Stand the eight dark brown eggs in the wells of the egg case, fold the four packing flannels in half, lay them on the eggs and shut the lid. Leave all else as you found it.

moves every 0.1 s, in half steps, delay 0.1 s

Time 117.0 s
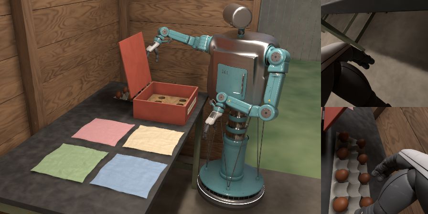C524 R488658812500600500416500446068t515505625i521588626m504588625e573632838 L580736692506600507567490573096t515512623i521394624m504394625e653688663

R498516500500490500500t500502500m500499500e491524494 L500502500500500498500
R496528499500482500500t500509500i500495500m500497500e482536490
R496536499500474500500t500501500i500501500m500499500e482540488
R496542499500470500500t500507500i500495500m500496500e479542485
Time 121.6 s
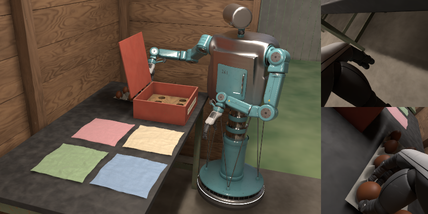C524 R485698811500600500462500408037t515520625i522571626m504572625e561653829 L580736692507599508567490573096t515512623i521394624m504394625e653689663

R500464500e500476498 L500464500500500502500e504460503
R502454500e500470500 L500454500e504456503
R500444500t501510498e500468500 L500446500e502454502
R500450500t501511498i499493498m500496499e500466500 L502452500e502454502
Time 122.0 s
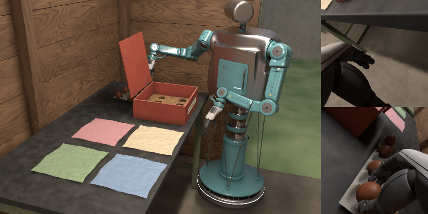C524 R485689812500600500462500408037t515519625i522571626m504572625e561648828 L580727692506600507567490573096t515512623i521394624m504394625e653681663

R500454500i499492498e500464502 L500454500e502454502
R500456500t501512498e500464502 L500458500e502456502
R498460500e500466502 L500460500e502456502
R500462500e500466500 L500462500e504456503
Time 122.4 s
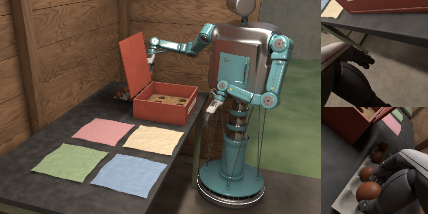C524 R485679812500600500462500408037t515520625i521571625m504572625e561641829 L580717692506600507567490573096t515512623i521394624m504394625e653671664

R500460500e502464500 L500460500e503456505
R500458500e502464502 L500458500e502456502
R500462500e500464500 L502462500e502458502
R500460500e500464500 L500462500e502456502
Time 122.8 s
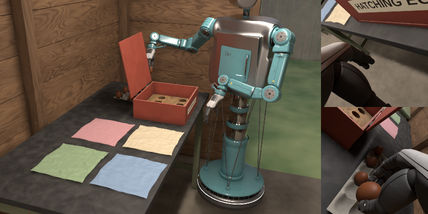C524 R485670812500600500462500408037t515520625i521571625m504572625e560633829 L580708692506600507567490573096t515512623i521394624m504394625e654662665

R500458500e500464500 L500460500e502456502
R500458500e500464500 L500460500e502456502
R500460500e500464500 L500460500e502456502
R500460500e500464498 L500460500e502456502
